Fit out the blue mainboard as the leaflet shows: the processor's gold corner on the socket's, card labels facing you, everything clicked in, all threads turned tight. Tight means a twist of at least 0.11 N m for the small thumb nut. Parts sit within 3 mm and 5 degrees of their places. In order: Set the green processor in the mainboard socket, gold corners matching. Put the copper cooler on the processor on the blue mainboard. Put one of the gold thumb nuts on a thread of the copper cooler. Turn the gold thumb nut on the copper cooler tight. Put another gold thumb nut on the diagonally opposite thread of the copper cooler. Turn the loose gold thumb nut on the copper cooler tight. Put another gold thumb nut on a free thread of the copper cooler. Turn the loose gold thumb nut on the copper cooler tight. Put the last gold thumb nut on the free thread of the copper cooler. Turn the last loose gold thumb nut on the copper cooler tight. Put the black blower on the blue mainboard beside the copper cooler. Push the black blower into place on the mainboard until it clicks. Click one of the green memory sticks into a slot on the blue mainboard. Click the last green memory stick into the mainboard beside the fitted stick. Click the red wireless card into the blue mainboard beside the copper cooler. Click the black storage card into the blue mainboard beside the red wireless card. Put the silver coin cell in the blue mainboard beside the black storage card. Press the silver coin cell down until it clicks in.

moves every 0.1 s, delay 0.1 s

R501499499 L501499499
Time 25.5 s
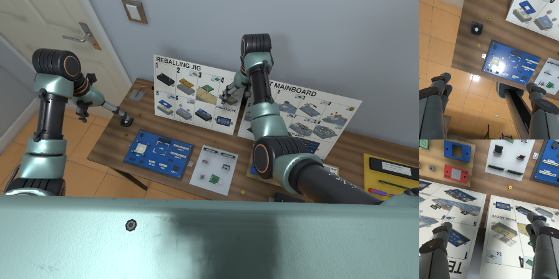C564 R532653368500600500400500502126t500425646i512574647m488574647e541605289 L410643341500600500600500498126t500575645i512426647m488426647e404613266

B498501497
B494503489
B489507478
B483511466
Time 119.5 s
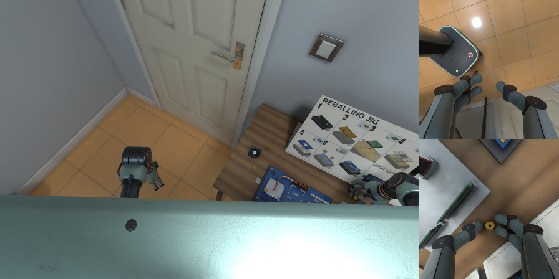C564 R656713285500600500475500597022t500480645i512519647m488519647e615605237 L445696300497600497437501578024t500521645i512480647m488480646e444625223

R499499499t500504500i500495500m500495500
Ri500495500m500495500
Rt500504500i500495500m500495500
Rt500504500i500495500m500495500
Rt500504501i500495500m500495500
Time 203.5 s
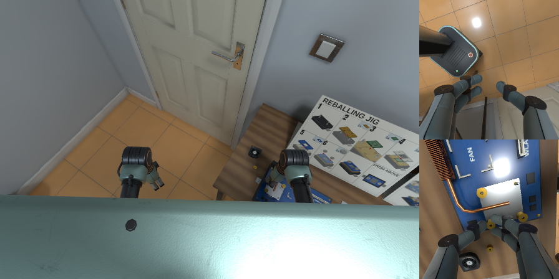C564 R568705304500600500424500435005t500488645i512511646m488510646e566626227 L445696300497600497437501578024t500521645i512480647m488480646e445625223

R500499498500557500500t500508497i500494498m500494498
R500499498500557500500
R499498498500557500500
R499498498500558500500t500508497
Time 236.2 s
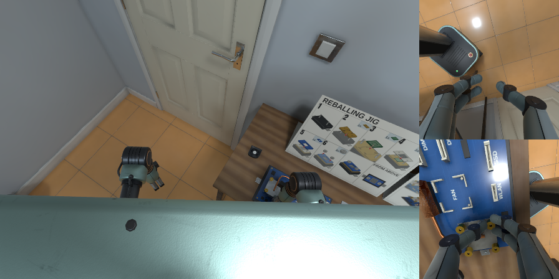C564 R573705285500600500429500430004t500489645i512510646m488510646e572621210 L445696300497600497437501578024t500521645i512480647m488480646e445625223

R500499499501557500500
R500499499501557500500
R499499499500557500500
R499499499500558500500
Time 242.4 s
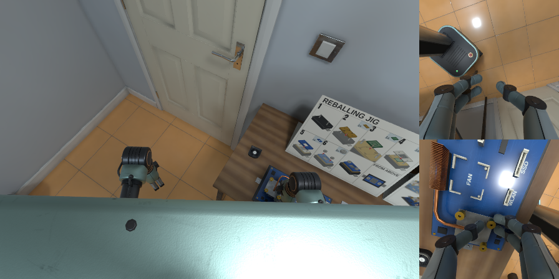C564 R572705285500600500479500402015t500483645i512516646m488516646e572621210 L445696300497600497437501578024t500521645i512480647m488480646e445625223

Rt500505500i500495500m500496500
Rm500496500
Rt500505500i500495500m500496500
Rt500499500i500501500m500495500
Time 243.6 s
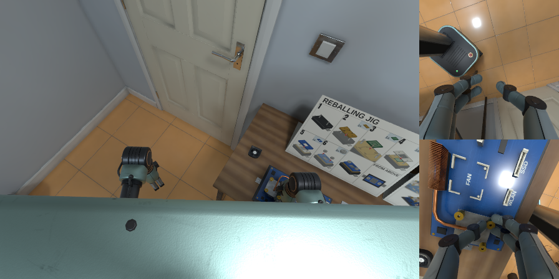C564 R572705285500600500479500402005t500488645i512512646m488509647e572621210 L445696300497600497437501578024t500521645i512480647m488480646e445625223

R500499499500521500500t500506498
R501499499500544500500
R501499499500554500500
R501499499500557500500t500507497i500495498m500493497
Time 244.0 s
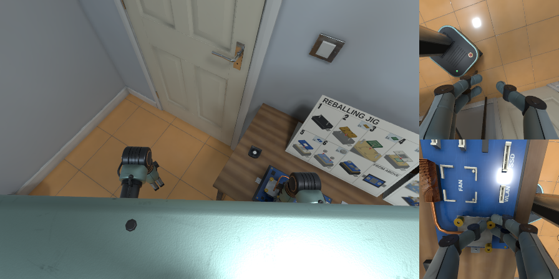C564 R572705285500600500449500414005t500488645i512512646m488509647e572621210 L445696300497600497437501578024t500521645i512480647m488480646e445625223

R500499499500558500500t500508497i500494498m500492497
R500499498500558500500i500493498
R500499498500557500500
R500499498500558500500t500509496
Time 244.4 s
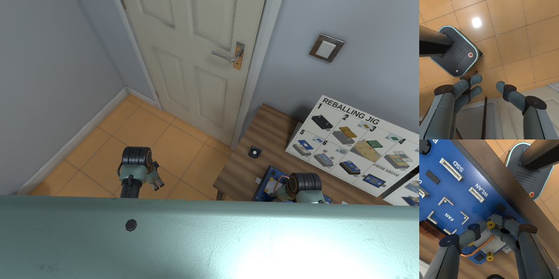C564 R573705285500600500402500481004t500488645i512511646m488508646e572621209 L445696300497600497437501578024t500521645i512480647m488480646e445625223

R499499498500558500500
R499499499500558500500
R499499499500557500500
R499499499500558500500t500508497i500495498m500494498
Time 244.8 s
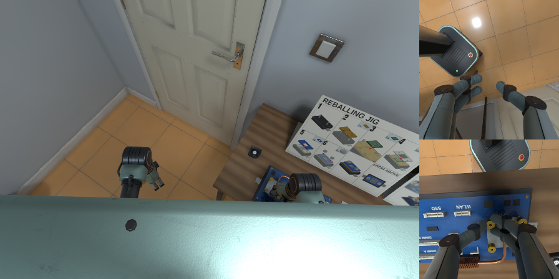C564 R573705284500600500421500561004t500488645i512511646m488508646e572621209 L445696300497600497437501578024t500521645i512480647m488480646e445625223

R498499499500558500500t500509496i500494497m500493497
R498499500500558500500
R498499500500558500500
R498499500500559500500i500495498
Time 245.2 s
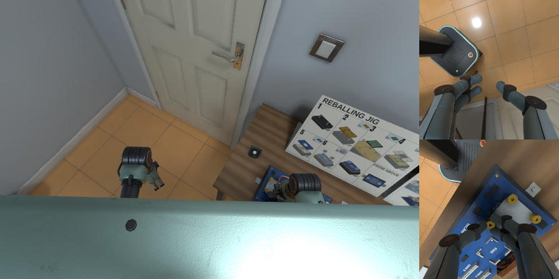C564 R572705284500600499494501600004t500488645i512510646m488508647e572621209 L445696300497600497437501578024t500521645i512480647m488480646e445625223

R498499501501558500500
R499499501501558500500
R499499501500558500500
R499499502500558500500
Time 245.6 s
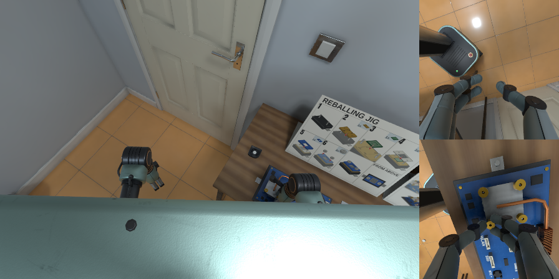C564 R572705284500600500572500569004t500488645i512510646m488508646e572621209 L445696300497600497437501578024t500521645i512480647m488480646e445625224

R499499502500558500500
R500499502500557500500
R500499502500558500500
R500499502501558499500
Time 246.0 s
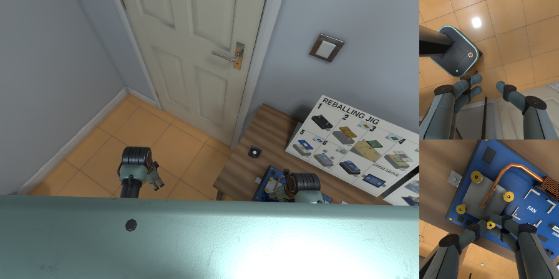C564 R571705284499600500600501492004t500488645i512511646m488509647e572621209 L445696300497600497437501578024t500521645i512480647m488480646e445625224

R501499501501557499500
R501499501500558500500
R501499501500557500500m500493498
R501499501500542500500t500504498i500497499m500497499
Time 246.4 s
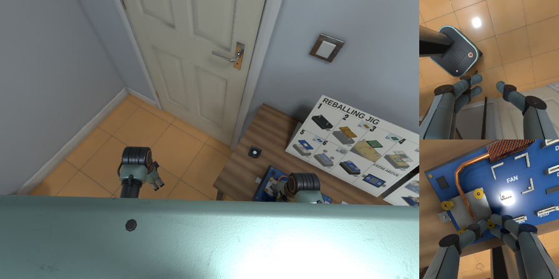C564 R572705285500600500558500419004t500488645i512511646m488509647e572621210 L445696300497600497437501578024t500521645i512480647m488480646e445625224

R501499500500520500500t500499500i500501500m500500499
Rt500498500i500501500m500501500
Rt500497500i500503500m500502500
Rt500496500i500504500m500503500
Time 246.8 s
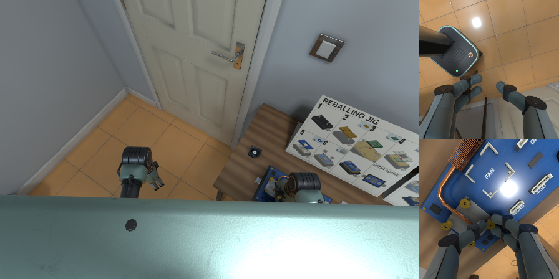C564 R572705285500600500524500403008t500487645i512512646m488511647e572621210 L445696300497600497437501578024t500521645i512480647m488480646e445625223

Rt500498500
Ri500501500m500502500
hold
R499498499500485500500
R499497499500462500500
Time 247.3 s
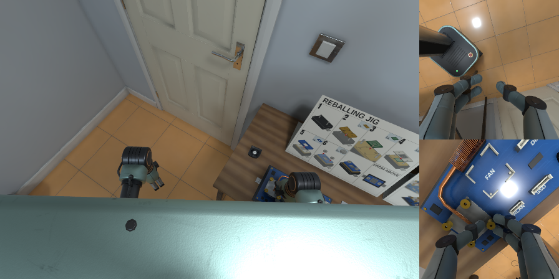C564 R572705285500600500524500403013t500484645i512515646m488514647e572621210 L445696300497600497437501578024t500521645i512480647m488480646e445625223

R499497499500447500500
R499499499500444500500
R499499498500442500500m500500499
R499499498500443500500
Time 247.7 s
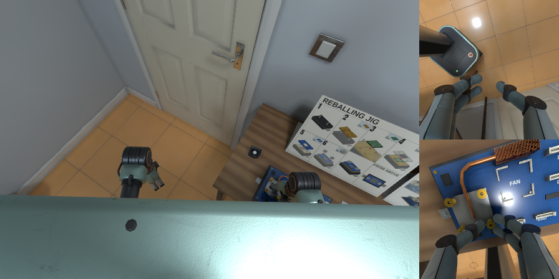C564 R572704285500600500580500440013t500484645i512515646m488514647e572621209 L445696300497600497437501578024t500521645i512480647m488480646e445625223

R500499498500442500500
R500500498500442500500
R500500498500443500500m500502500
R500500498500443500500t500499500
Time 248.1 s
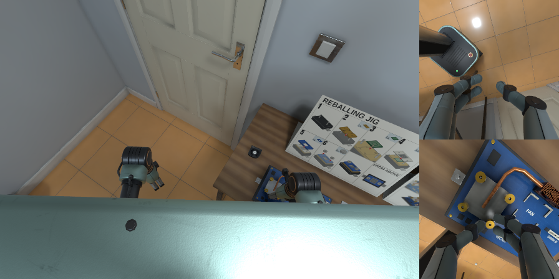C564 R572704284500600500598500521013t500484645i512515646m488514646e572621209 L445696300497600497437501578024t500521645i512480647m488480646e445625223

R500499499500442500500i500501500
R501499499500443500500
R501499499500442500500
R501499499500441500500
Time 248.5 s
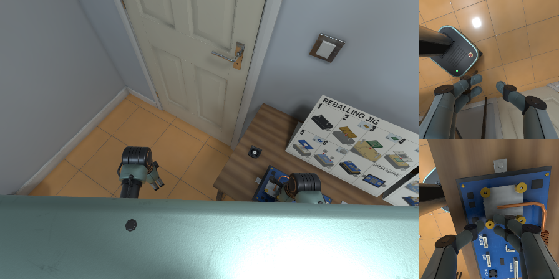C564 R572704284500600500550500587015t500483645i512516646m488516646e572621209 L445696300497600497437501578024t500521645i512480647m488480646e445625223

R501499499500442500500
R501500500500443500500
R501500500500443500500
R501499500500443500500
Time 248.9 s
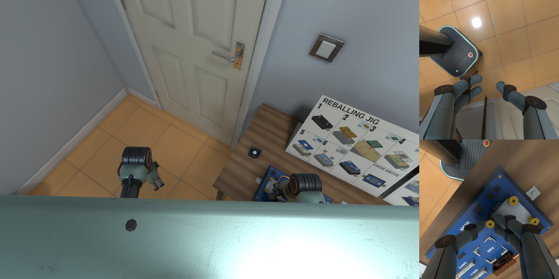C564 R572704284500600500466500594016t500483645i512516646m488516646e573620208 L445696300497600497437501578024t500521645i512480647m488480646e445625223

R500499500500442500500
R500499500500442500500
R500500501500444500500
R500500501500444500500
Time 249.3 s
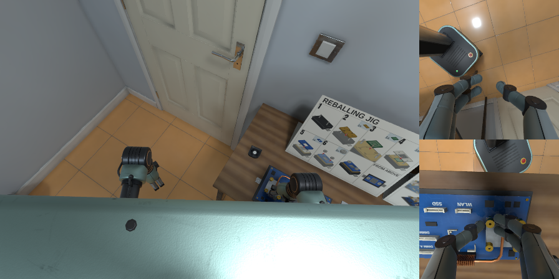C564 R573704284500600500407500536016t500483645i512516646m488516646e573621209 L445696300497600497437501578024t500521645i512480647m488480646e445625223

R500499501500442499500
R499499500500442499500
R499501500500443500500
R499502500500443500500
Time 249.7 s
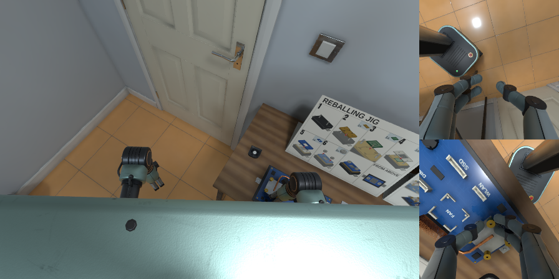C564 R573704285500600500411500454016t500483645i512516646m488516646e572621209 L445696300497600497437501578024t500521645i512480647m488480646e445625223

R499501500500444500500
R499500500500452500500
R499499500500472500500
hold
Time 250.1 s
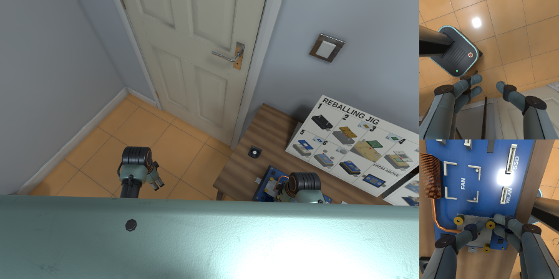C564 R572705285500600500472500404016t500483645i512516646m488516646e572621210 L445696300497600497437501578024t500521645i512480647m488480646e445625223

hold
hold
Rt500504500i500495500m500496500
hold
Rt500504500m500496500
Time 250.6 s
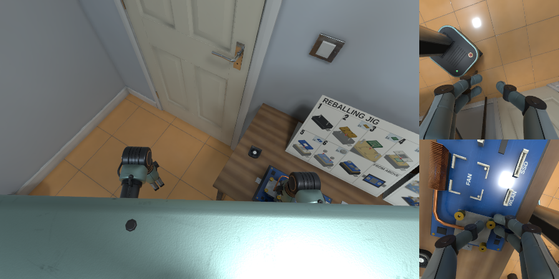C564 R572705285500600500479500402014t500484645i512515646m488515646e572621210 L445696300497600497437501578024t500521645i512480647m488480646e445625223

Rt500504500i500499500m500496500
Rt500499500m500498500
Rt500503499i500497499m500498499
Rt500506497i500494498m500496498
Rt500507497
R500500500500509500500i500494498
R501500499500531500500m500496499
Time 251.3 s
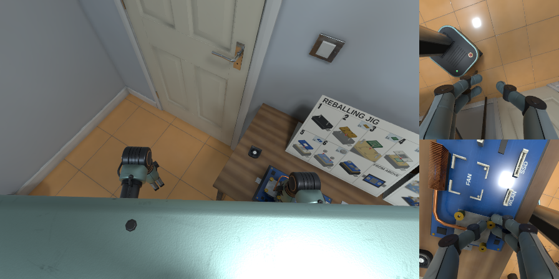C564 R572705285500600500479500402006t500488645i512512646m488511646e572621210 L445696300497600497437501578024t500521645i512480647m488480646e445625223

R501499499500549500500
R500499499500557500500t500506498
R500499499500558500500t500507497i500494498m500495498
R500499499500558500500t500508497m500495498
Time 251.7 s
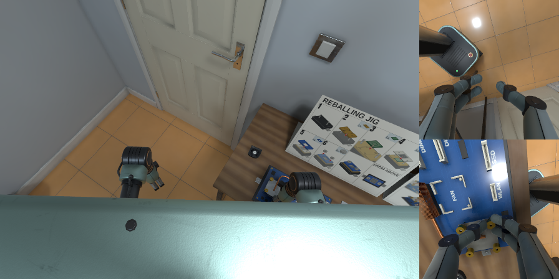C564 R573705285500600500426500432005t500488645i512511646m488511646e572621210 L445696300497600497437501578024t500521645i512480647m488480646e445625223

R500499499500558500500i500493498m500494498
R499499499500558500500
R499499499500557500500
R499499499500557500500
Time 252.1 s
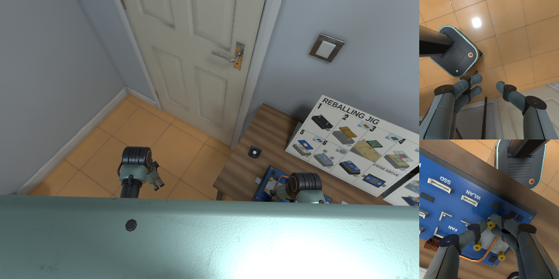C564 R573705284500600499401500512005t500488645i512510646m488510646e573621210 L445696300497600497437501578024t500521645i512480647m488480646e445625224

R499500499500558499500
R499500500500557499500
R499499500500558500500
R499499500501557500500
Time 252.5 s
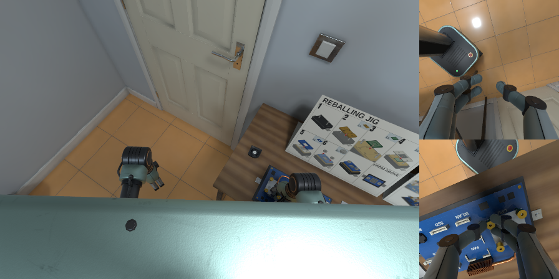C564 R572705284500600499443501582004t500488645i512510646m488510646e572621209 L445696300497600497437501578024t500521645i512480647m488480646e445625224

R499500500500558500500
R499500500500557500500
R499499501500556500500
R499499501500557500500
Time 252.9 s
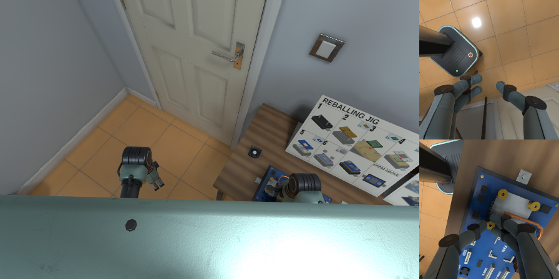C564 R572705284500600500525500597004t500488645i512509646m488510646e572621209 L445696300497600497437501578024t500521645i512480647m488480646e445625224

R499500501500558500500
R499500501500558500500
R500499501500558500500
R500499501500557500500
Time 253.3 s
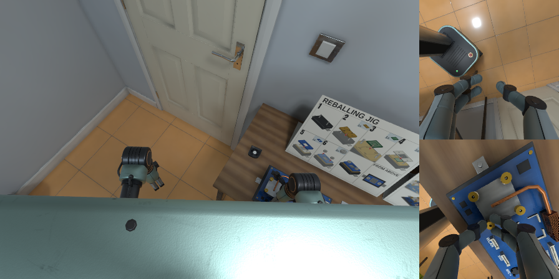C564 R572705284499600500589501545004t500488645i512509646m488510646e572621209 L445696300497600497437501578024t500521645i512480647m488480646e445625224

R500500501500557499500
R500500501500557499500
R500499501500558500500
R501499501500558500500t500510496
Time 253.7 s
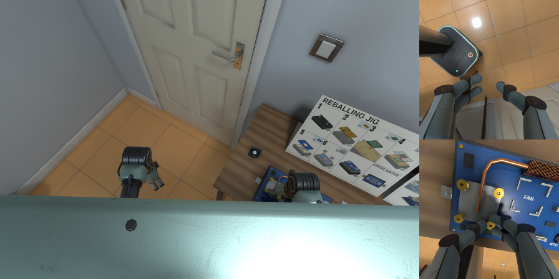C564 R572705285500600500593500462004t500488645i512509646m488510646e571621210 L445696300497600497437501578024t500521645i512480647m488480646e445625224

R501500500500559500500
R501500500500553500500t500507497i500496498m500495498
R500499500500534500500t500502499i500498499m500498499
Rt500499500i500501500m500501500
